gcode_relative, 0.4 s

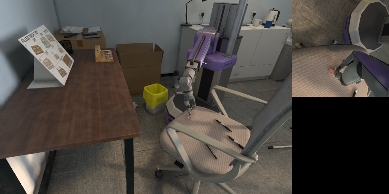R 474 303 500, 24 74 -63, -55 -43 -72, 0, tips 22 45 120, 21 57 121, 6 36 87, -9 31 78, -19 33 70. Base. Camera 1313 907 1229, -50 -69 -52, -82 58 3

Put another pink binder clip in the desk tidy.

G91 G1 X10.6 Y-8.2 Z52.9 A0.4 B-0.2 C-1.0 S0.0
